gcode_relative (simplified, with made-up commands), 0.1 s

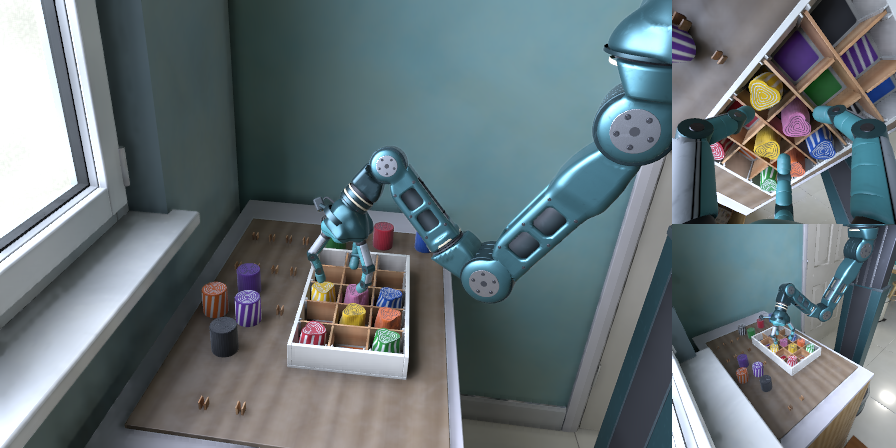R 494 -109 109, 0 0 -100, -96 -28 0, 77, tips 0 -47 153, 41 24 153, -40 23 153. Base. Camera 396 817 707, 11 -88 -46, -99 -14 3

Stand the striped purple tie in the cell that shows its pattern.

G91 G1 X21.1 Y5.7 Z-0.5 A0.0 B0.0 C0.0 S77.4
